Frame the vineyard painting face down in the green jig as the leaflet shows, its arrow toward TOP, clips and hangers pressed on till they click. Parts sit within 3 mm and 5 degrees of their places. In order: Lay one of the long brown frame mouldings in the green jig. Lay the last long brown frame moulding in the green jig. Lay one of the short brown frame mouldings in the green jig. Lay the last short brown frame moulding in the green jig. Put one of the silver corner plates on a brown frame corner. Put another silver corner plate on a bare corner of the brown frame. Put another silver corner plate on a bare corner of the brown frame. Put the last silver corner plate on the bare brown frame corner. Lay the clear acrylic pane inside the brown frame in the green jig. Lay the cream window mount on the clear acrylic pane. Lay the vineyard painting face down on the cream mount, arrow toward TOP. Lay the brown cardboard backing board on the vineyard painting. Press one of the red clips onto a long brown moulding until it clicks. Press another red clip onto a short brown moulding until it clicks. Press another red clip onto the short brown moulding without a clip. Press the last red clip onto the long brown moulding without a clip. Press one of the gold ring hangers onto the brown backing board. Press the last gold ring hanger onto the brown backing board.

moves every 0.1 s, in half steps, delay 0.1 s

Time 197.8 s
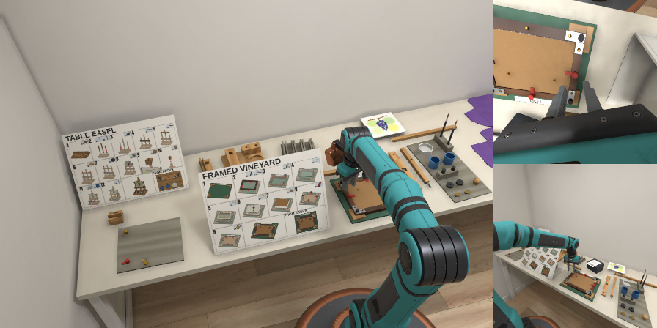C544 R571785507500600500418500443029

R446372599
R431376598
R413380593
R397388582
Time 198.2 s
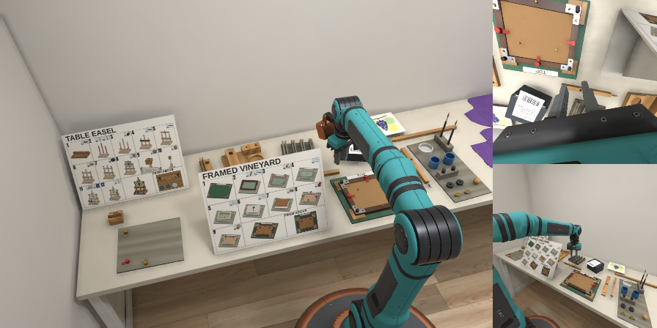C544 R563765522500600500418500443026

R379400569
R363412553
R347428534
R337442518
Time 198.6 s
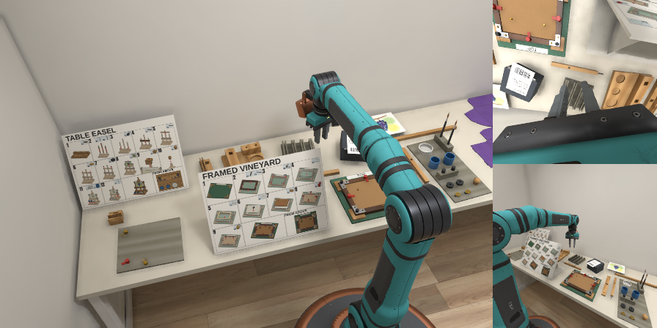C544 R544749533501600500418500443026

R328458502
R327472489
R325484478
R326492469
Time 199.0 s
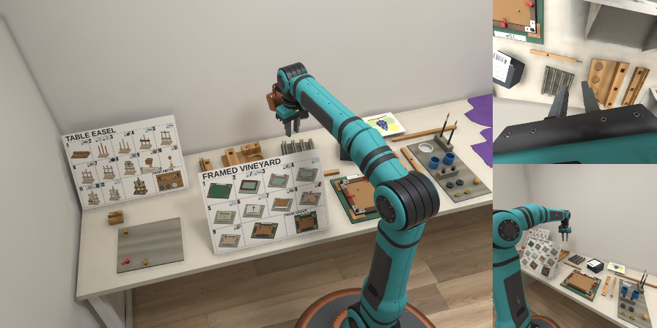C544 R518743534501600500418501443026

R325496464
R325500461
R327502457
R330506454
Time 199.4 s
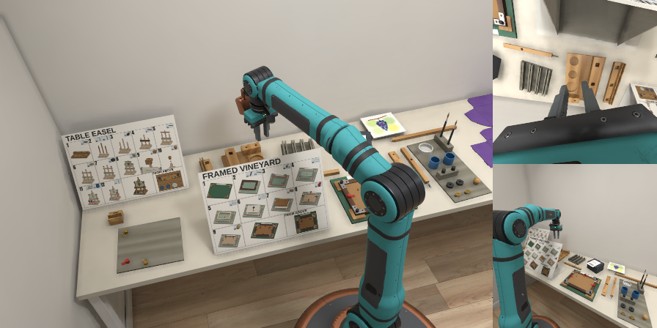C544 R491742529501600500418501443026

R331510448
R333516442
R335522436
R340528429
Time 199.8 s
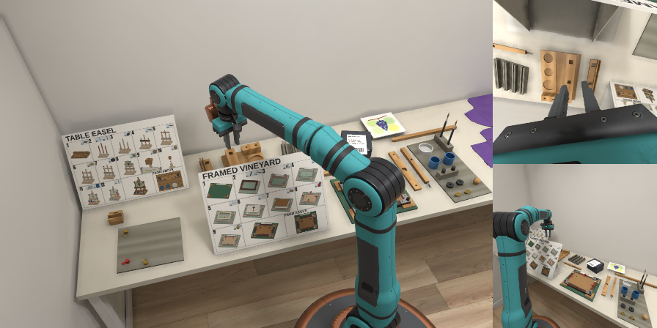C544 R465744521501600500418501443026

R344534423
R350538417
R356544409
R362550404
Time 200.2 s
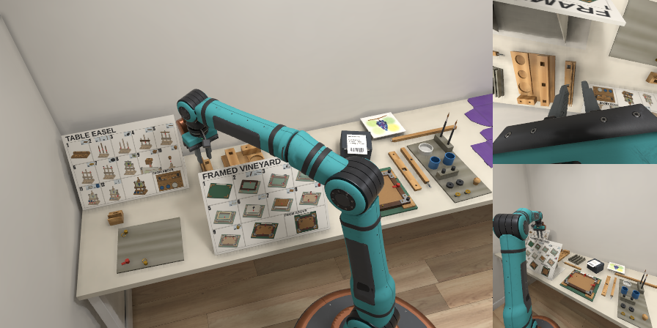C544 R443748511501600500418501443026

R367556397
R372562393
R378568388
R385570385
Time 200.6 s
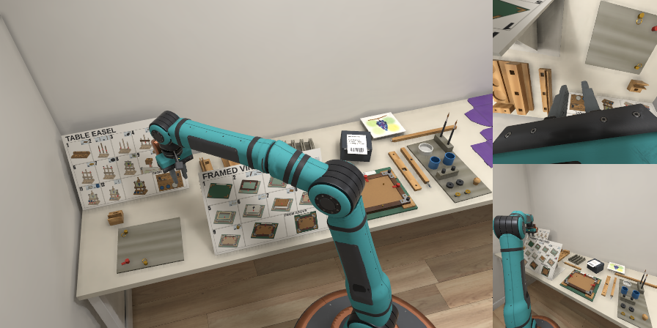C544 R420758494501600500418501443026

R389572383
R391574380
R391576380
R394576380
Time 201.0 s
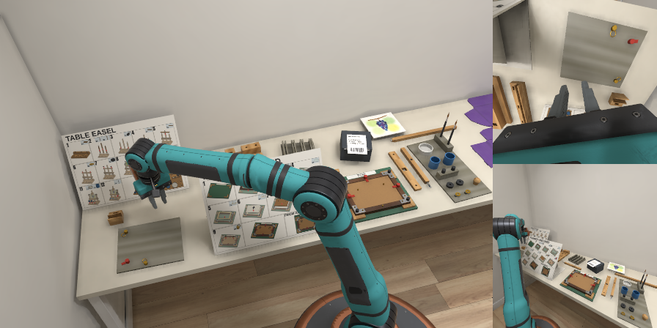C544 R402769477501600501418501443026

R393574381
R396574381
R398574385
R405574392
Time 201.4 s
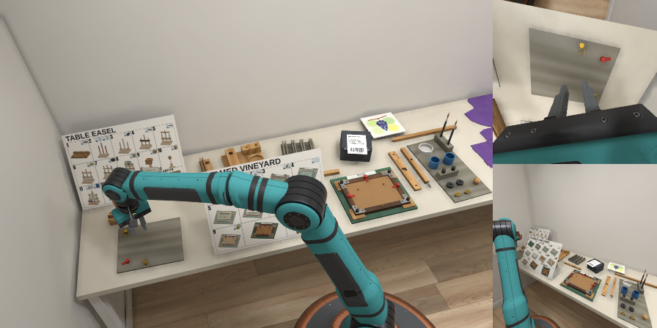C544 R385781458501600501418501443026

R430572419
R453564448
R480544473
hold
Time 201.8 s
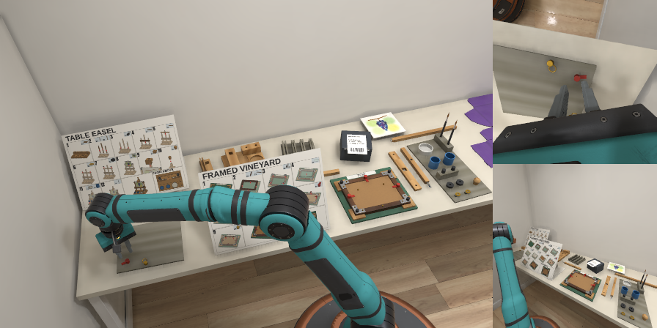C544 R374793446501600500418501443026

hold
hold
hold
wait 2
R503496500
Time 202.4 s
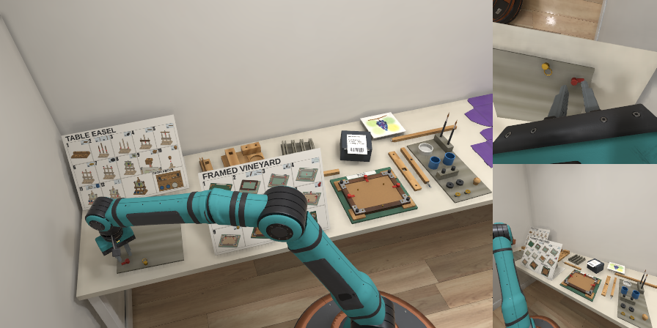C544 R373795445500600500418500443026

R504496501
hold
hold
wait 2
R501512498
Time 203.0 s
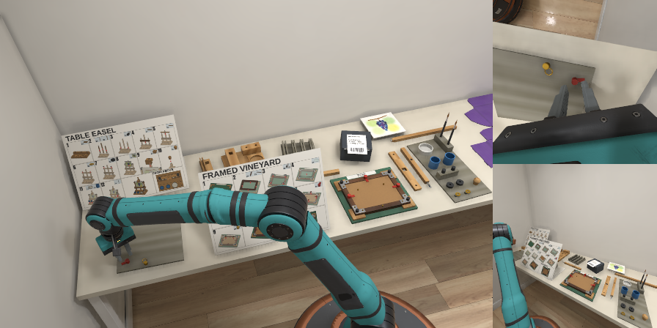C544 R373795446500600500418500443026

R503526500
R503538500
R503540500
R504528498
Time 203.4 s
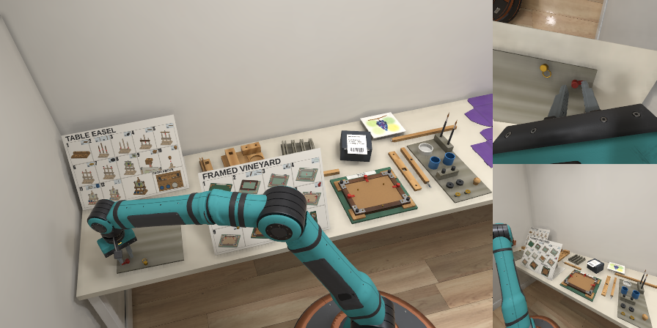C544 R373799446500600500418500443026

hold
hold
R501498498
R501498498500500500474
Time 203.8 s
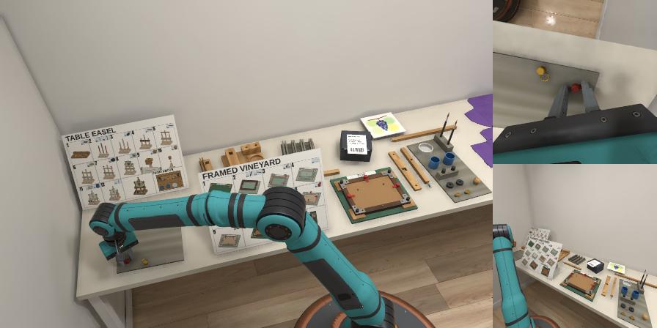C544 R374802446500600500418500443026

hold
hold
hold
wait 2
R503474500
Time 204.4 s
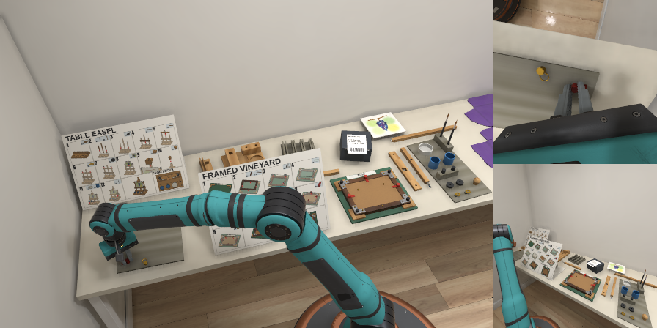C544 R374802446500600500418500443013

R505450503
R522416520
R546398542
R576396570
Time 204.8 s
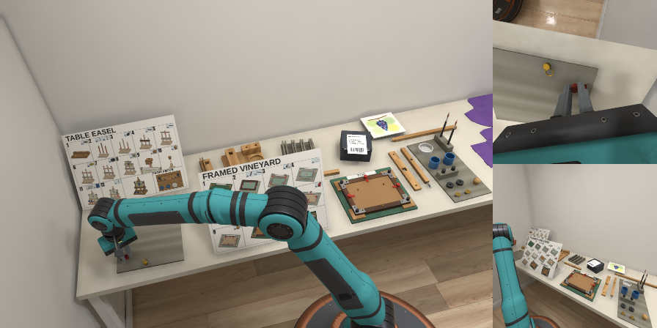C544 R375795447500600500418500443013

R596402589
R607412602
R611416607
R613418608
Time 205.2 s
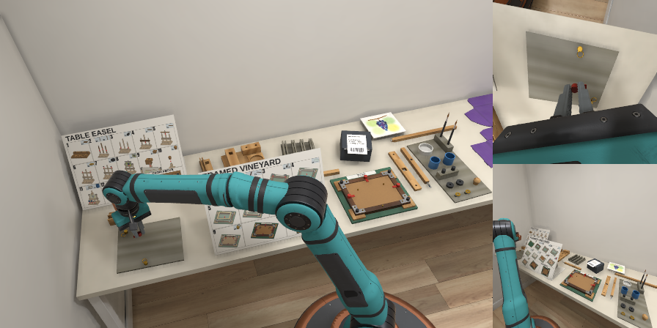C544 R389780461500600500418500443013

R614420609
R614420609
R614418609
R617420606500504500500
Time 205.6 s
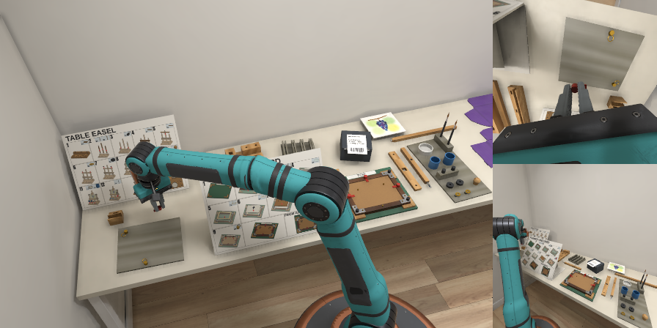C544 R406768478500600500418500443013

R620424604500506500500
R627428600501510498500
R632434597503514499500
R639438591503518499500
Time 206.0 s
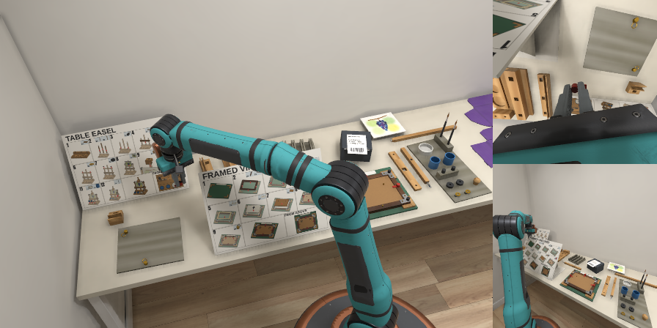C544 R425756495500600499416499446013

R644444586503524499500
R650450580501528498500
R653456574501532498500
R658462569501536498500
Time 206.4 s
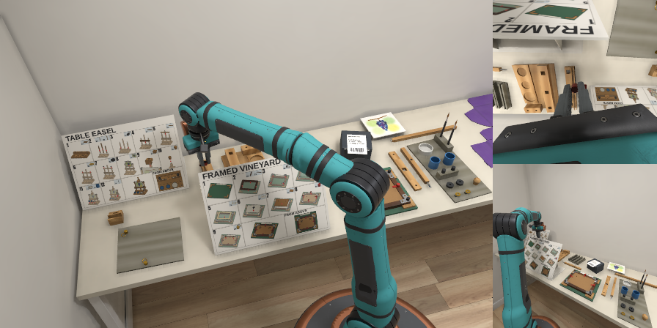C544 R447748508499600500410499457013

R663468563501542498500
R667474557501546498500
R668480552501550498500
R670486545501554498500
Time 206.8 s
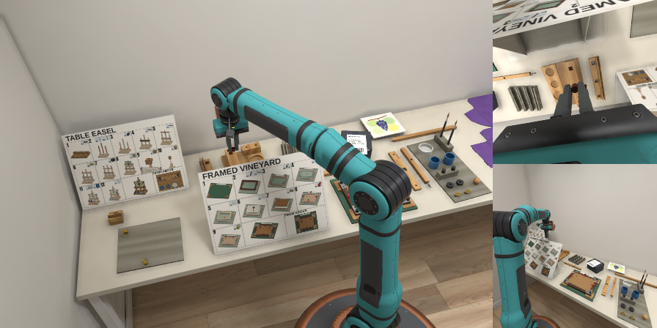C544 R472743519500600500402500478013

R672492539500556498500
R673498532502558500500
R675506527502560500500
R677512517502560498500
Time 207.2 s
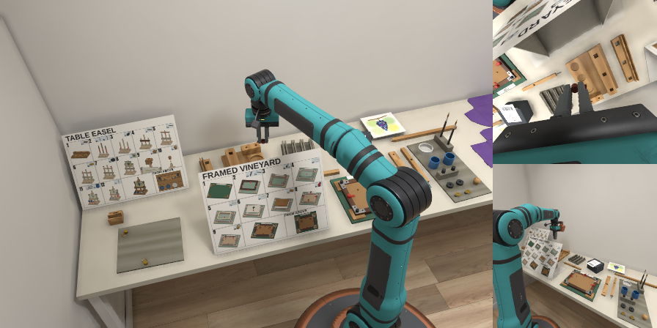C544 R499742525499600500400499508013

R676518509500560498500
R673526499500558498500
R672532490499556498500
R669542479501554497500
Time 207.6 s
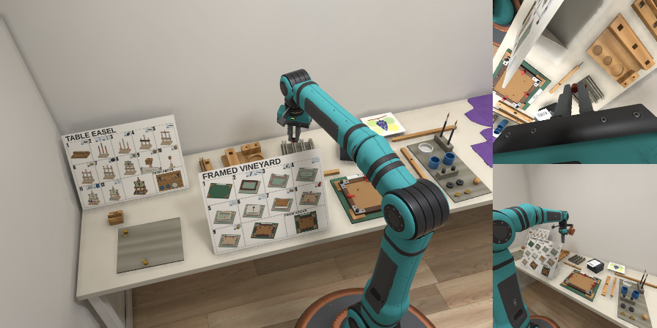C544 R526746527499600500408499539013

R666548467501552497500
R661558456501550497500
R656564446501546497500
R649572438500544497500
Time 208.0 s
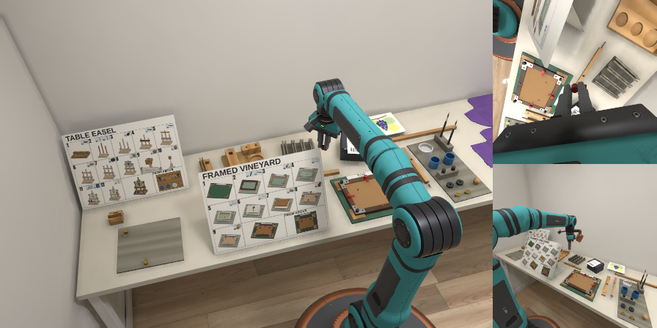C544 R551753522499600500422499563013

R641576428500540497500
R634580420500538497500
R628584414500534497500
R625588409500534497500
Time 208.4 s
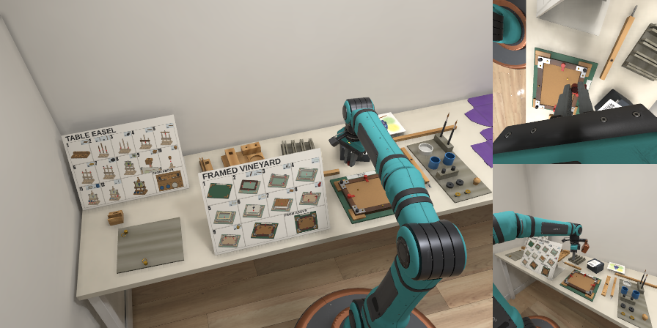C544 R573765511499600500438499578013

R622590409500532497500
R618592411499530497500
R606590418499528497500
R580584437501522498500
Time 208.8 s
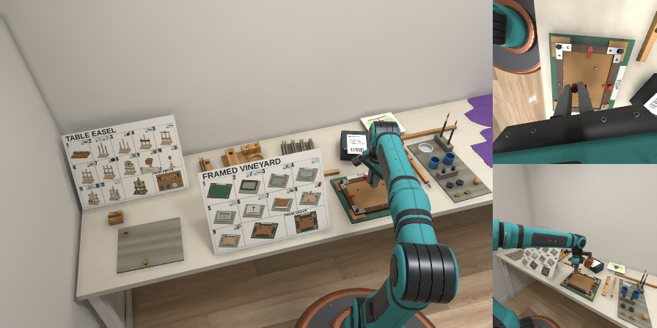C544 R592779497499600500452500588013

R550572461
R525548481
R510526492
hold
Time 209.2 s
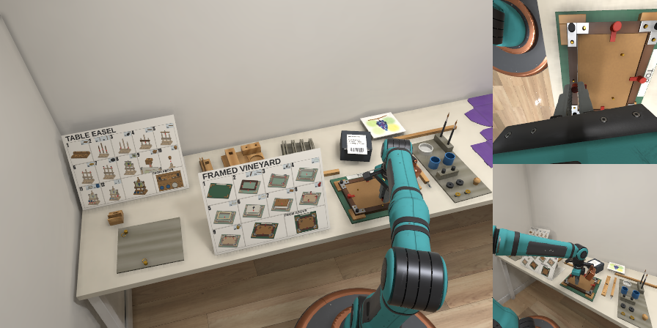C544 R601790491500600500459500591013

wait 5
R498498499
hold
hold
R499498497
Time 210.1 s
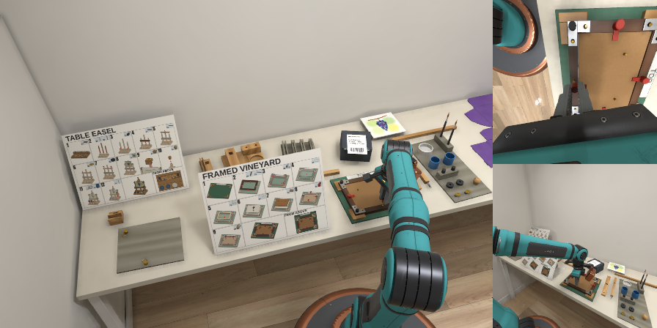C544 R601791491500600500459500591013

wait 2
R502512496
R502522496
R502528496500502500500
R499526497
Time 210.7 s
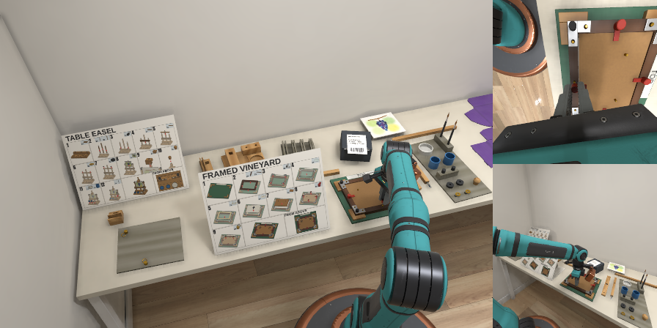C544 R601792491500600500459500591013

R499522497
R501518498500500500500
hold
hold
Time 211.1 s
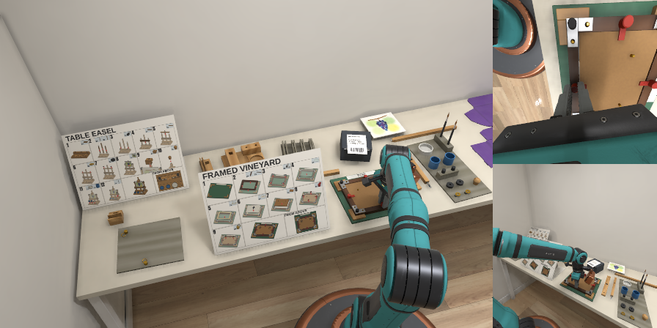C544 R601796491500600500460500591013

hold
hold
R499504497
R499510497
hold
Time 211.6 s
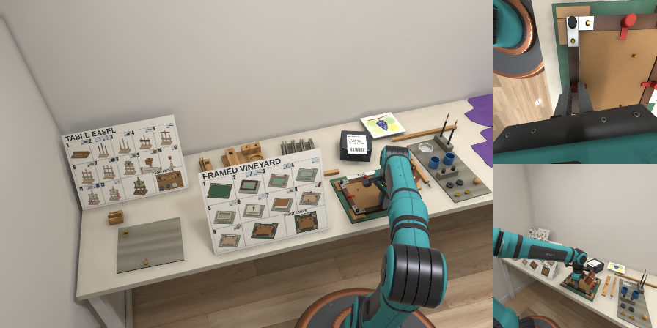C544 R601797491500600500459500591013

R501510498
R501506498
R501502498
R501500498
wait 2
R501500498500500500515
hold
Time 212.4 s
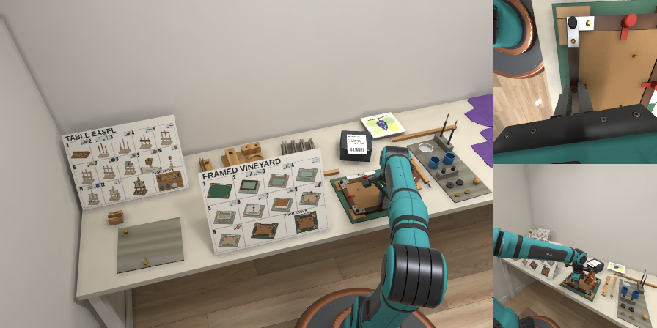C544 R601797491500600500459500591013

hold
hold
R499494497
R499474497
R497450503
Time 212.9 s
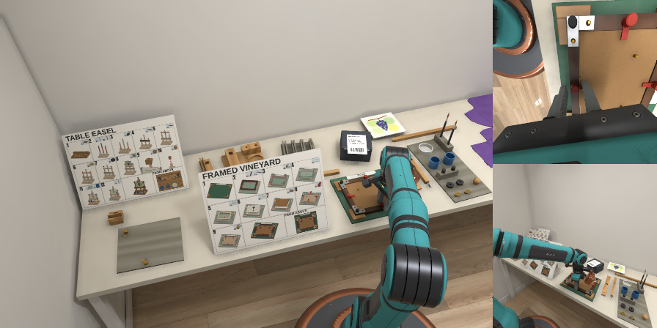C544 R601798491500600500459500591028

R482416521500500500503
R461392544
R439384569500498500495
R419386589
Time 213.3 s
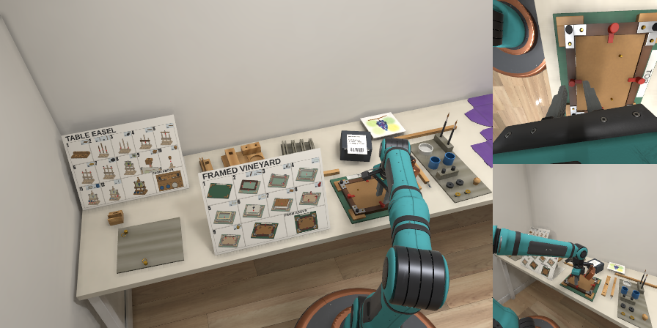C544 R599787493500600500459500591031

R407392601
R400396604499498502500
R390400602499496502500
R382404596
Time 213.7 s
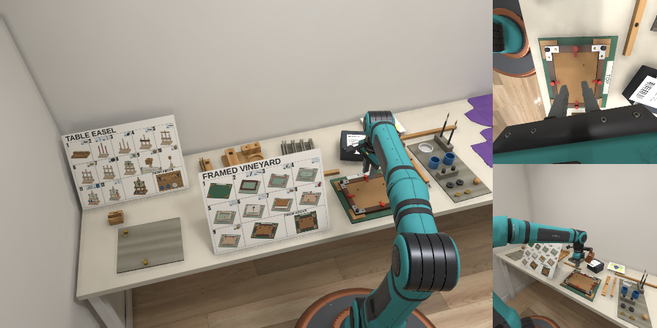C544 R586770508501600500459500591026

R370408586
R360414576501498503500
R351422562
R341432551501496503500
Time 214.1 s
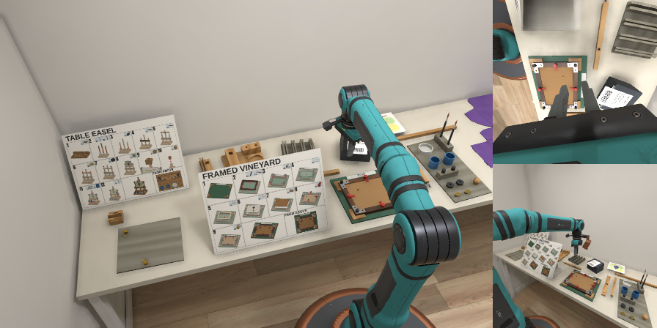C544 R567756522501600500457501590026

R334442536
R327452523
R325464508499498502500
R322472494
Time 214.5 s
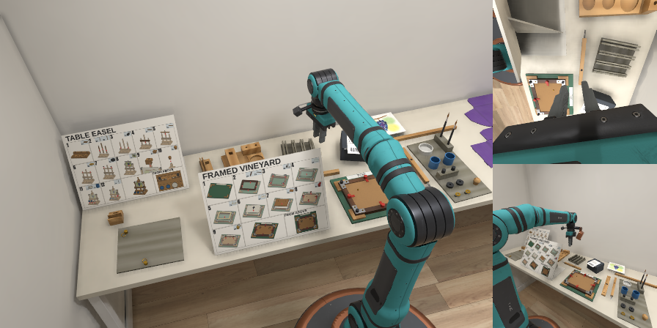C544 R542746529501600500456500590026

R321482483499496502500
R320490471
R320496465
R321498463501498503500
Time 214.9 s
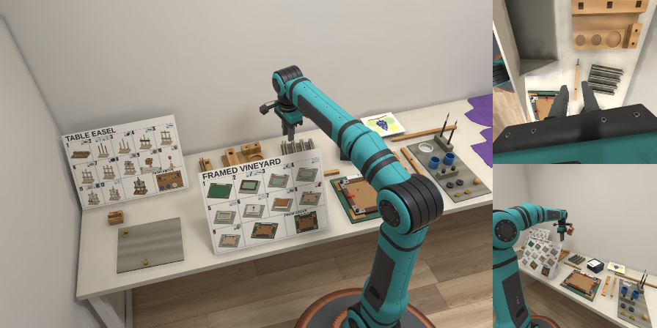C544 R514742528501600500454501589026

R322498462
R323498460501498503500
R323500459499498502500
R325500460
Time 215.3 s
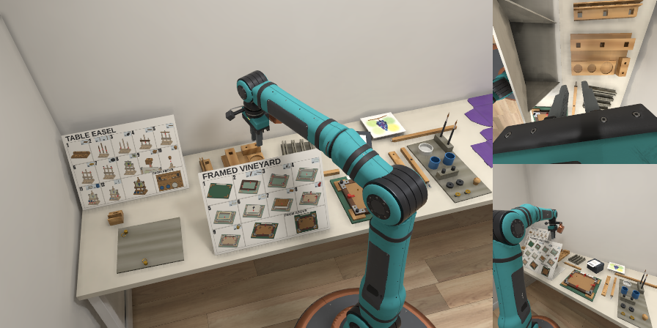C544 R490742523501600500454500589026

R324500461499498502500
R325502459
R326506453499496502500
R329510447
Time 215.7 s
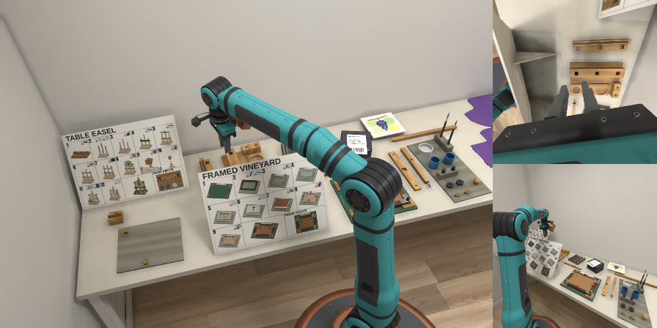C544 R459742517501600500453500588026

R335520436
R340528426
R349540414499498502500
R357550403
